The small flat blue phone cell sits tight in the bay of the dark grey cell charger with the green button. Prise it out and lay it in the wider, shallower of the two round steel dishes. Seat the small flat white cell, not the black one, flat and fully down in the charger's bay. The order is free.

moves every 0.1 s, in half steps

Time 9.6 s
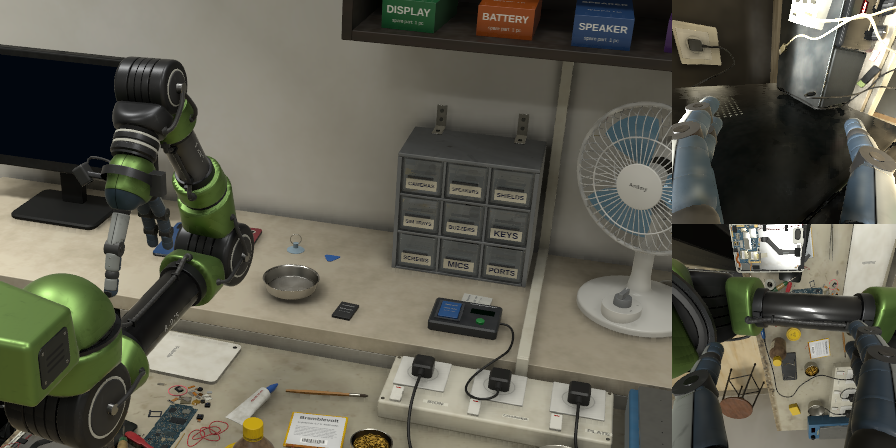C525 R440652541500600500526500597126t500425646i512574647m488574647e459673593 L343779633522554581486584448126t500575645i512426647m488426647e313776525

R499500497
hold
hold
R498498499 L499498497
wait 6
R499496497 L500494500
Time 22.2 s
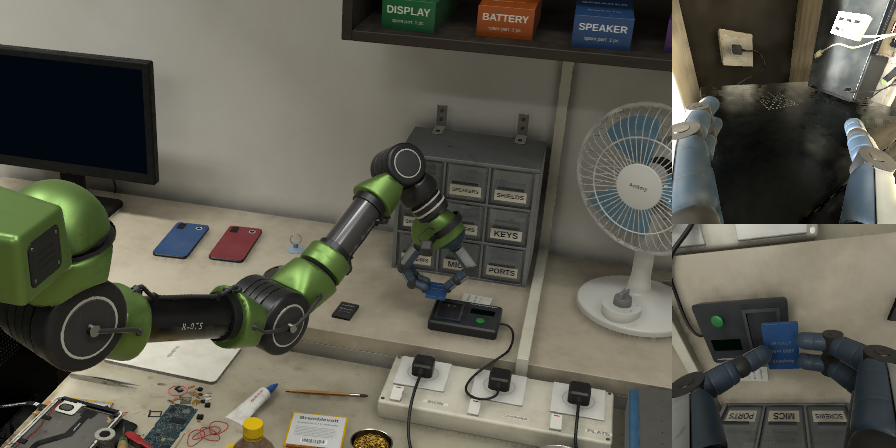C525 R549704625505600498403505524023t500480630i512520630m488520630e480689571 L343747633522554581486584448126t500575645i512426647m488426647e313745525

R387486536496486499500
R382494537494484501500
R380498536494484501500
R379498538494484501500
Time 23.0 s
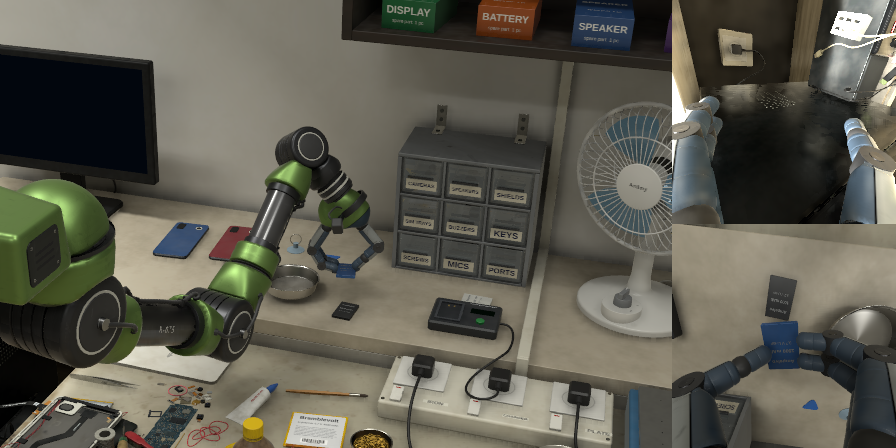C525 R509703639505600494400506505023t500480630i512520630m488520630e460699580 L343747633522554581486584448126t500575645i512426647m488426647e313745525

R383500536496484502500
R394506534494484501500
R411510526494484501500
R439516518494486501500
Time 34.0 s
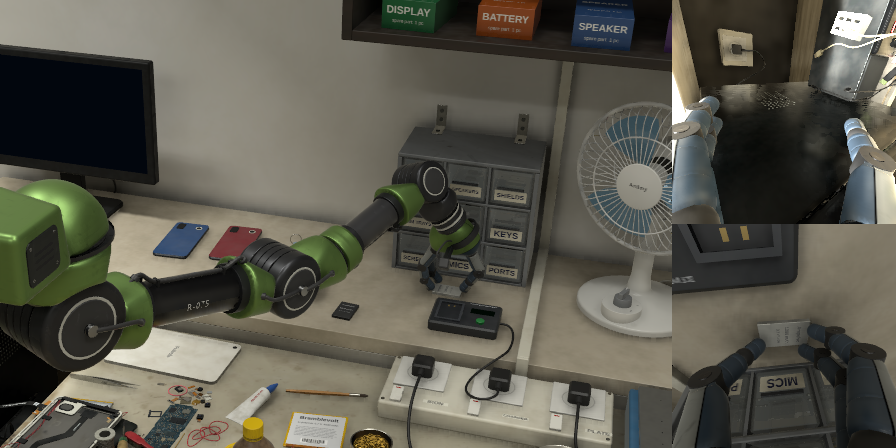C525 R560714650502595530403495523039t500472647i512532648m488522649e485674574 L343747633522554581486584448126t500575645i512426647m488426647e313745525

R490508498500512500500
R483508496500522500500
R479508492498528499500
R472508491499536502500
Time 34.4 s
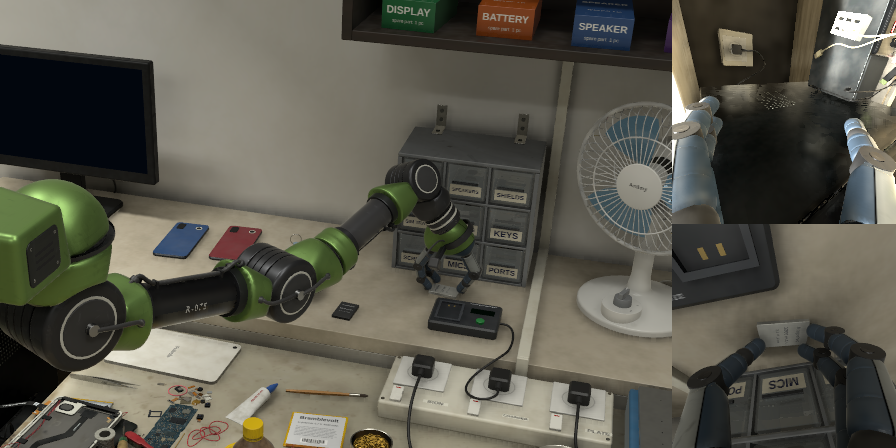C525 R558714649506595530407495535039t500471647i512532648m488522649e483676575 L343747633522554581486584448126t500575645i512426647m488426647e313745525

R471508489499542502500m500496499
R471508489499546502500
R477508491498534499500m500496499
Rm500497500
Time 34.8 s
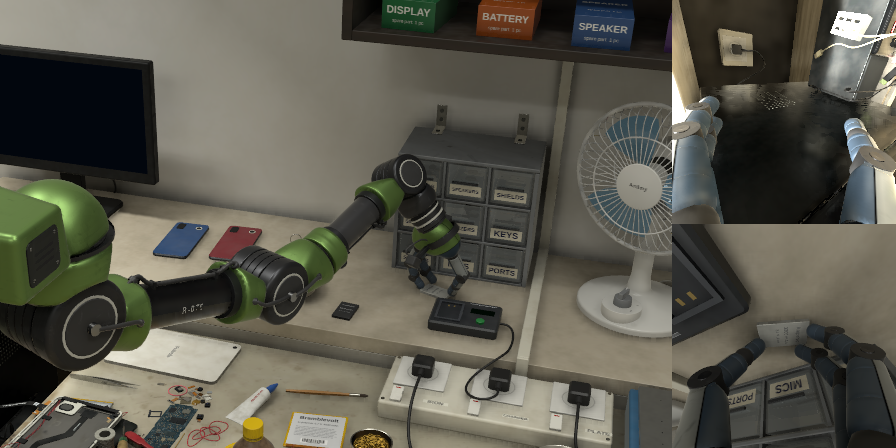C525 R555714648513595528417495556037t500471647i512532649m488518648e480679576 L343747633522554581486584448126t500575645i512426647m488426647e313745525

Rm500497500
Rm500497500
R498498499500500500500t500503500m500496499
Rm500496499
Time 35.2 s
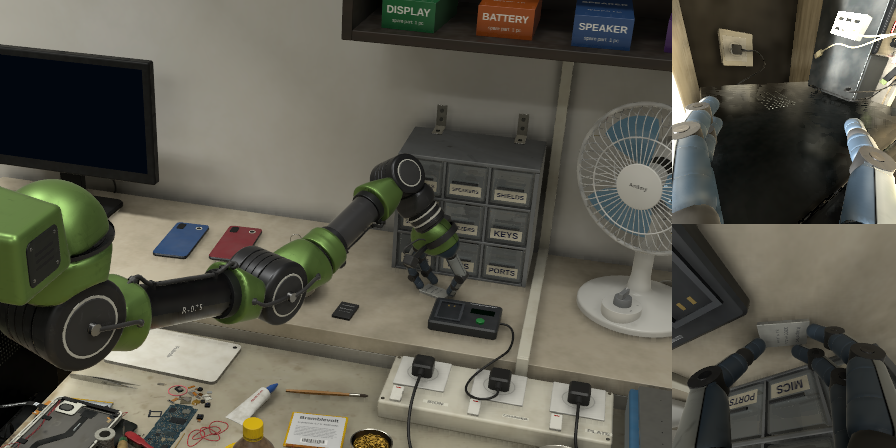C525 R555714648513595528418495557034t500472647i512532649m488514648e480679577 L343747633522554581486584448126t500575645i512426647m488426647e313745525

Rm500496499
R498500499
Rm500497500
Rm500497499
R497502498500502500500m500497499
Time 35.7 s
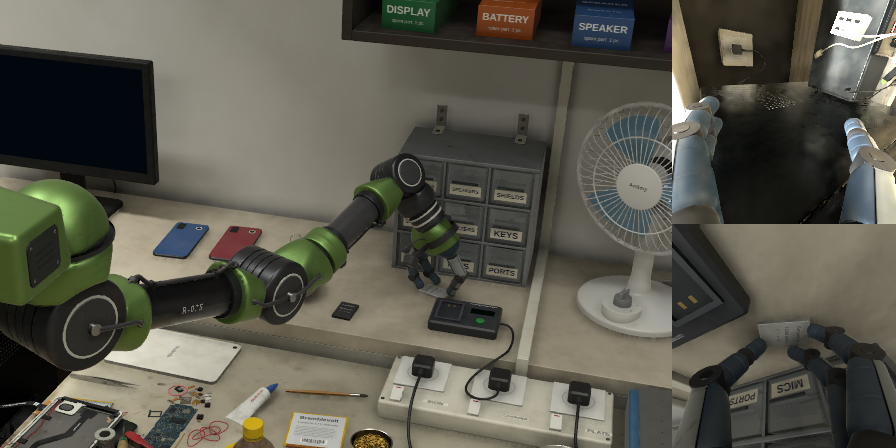C525 R555714648513595528418495557031t500473647i512533649m488510647e480679577 L343747633522554581486584448126t500575645i512426647m488426647e313745525

R494506498500506500500t500502500
R489506495500514500500i500498500
R485504494500520500500
R479504492500528500500
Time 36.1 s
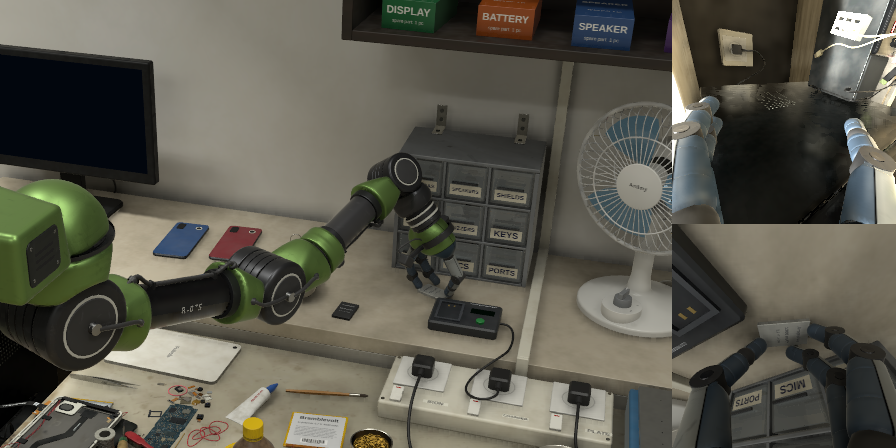C525 R554714647516595527423495563031t500473647i512533649m488508646e479679577 L343747633522554581486584448126t500575645i512426647m488426647e313745525

R475504490500536500500
R472504491500540500500
R472504488499542502500
R471504489499542502500
